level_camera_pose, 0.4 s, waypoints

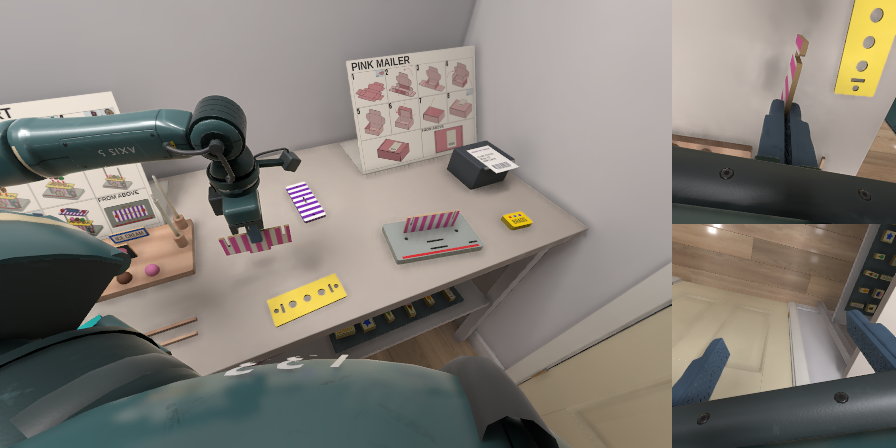R 433 143 47, 0 100 0, -73 0 68, 110. L -146 368 324, -2 100 6, 28 6 -96, 3. Base. Head 26 47. Camera 1286, 0 73 69, 100 0 0
R608536262500600500427500568110 L463592331498600506528506404003 B500500500 E500500

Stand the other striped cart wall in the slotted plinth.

L500594337498600507524508403000
